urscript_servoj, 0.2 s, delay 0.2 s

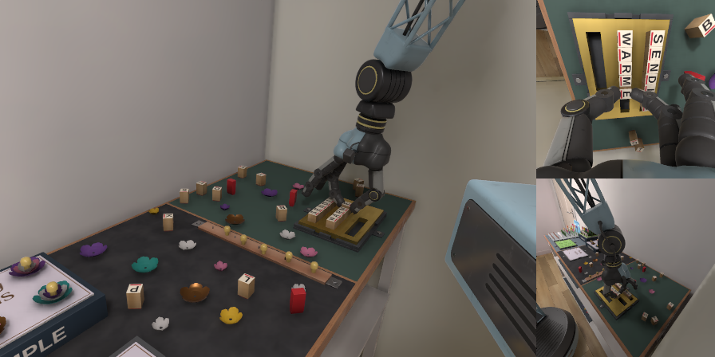R joints -9 46 13 109 -13 21 -29, 659 235 50, 4 10 -99, 52 85 11, 14, tips 0 -20 175, 30 95 176, 0 17 177, -30 95 176. Torso joints 586. Base. Camera -102 374 394, 93 6 -37, 9 -99 6
servoj([-0.1607, 0.8114, 0.2250, 1.9071, -0.2298, 0.3715, -0.4992])
rq_move(232)
set_thumb([0.000, -0.020, 0.175])
set_index([0.030, 0.095, 0.176])
set_middle([0.000, 0.017, 0.177])
set_ring([-0.030, 0.095, 0.176])
set_torso([0.586])
set_base([0.000, 0.000, 0.0000])

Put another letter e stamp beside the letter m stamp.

servoj([-0.2190, 0.8154, 0.1824, 1.8876, -0.2374, 0.4104, -0.4568])
rq_move(255)
set_thumb([0.000, -0.003, 0.168])
set_index([0.030, 0.095, 0.177])
set_middle([0.000, -0.008, 0.165])
set_ring([-0.030, 0.094, 0.177])
